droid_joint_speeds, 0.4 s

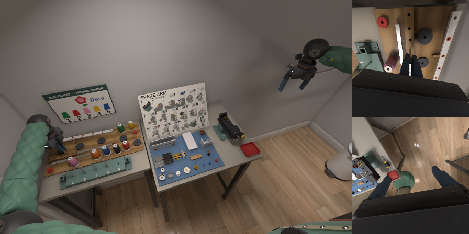R joints 86 58 -79 106 -90 98 -132, 755 -341 1189, 0 0 -100, 0 -100 0, 110. L joints 45 71 -47 59 79 -82 70, 706 919 937, 0 0 -100, 100 -7 0, 6. Torso joints 801. Base. Camera 125 361 1722, 68 -9 -73, -13 -99 0

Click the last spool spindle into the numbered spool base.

[0.00, 0.00, 0.00, 0.00, 0.00, 0.00, 0.00, 0.00, -0.02, 0.09, 0.03, 0.19, 0.03, -0.06, 0.11, 1.00, 0.000, 0.000, 0.000, 0.000]
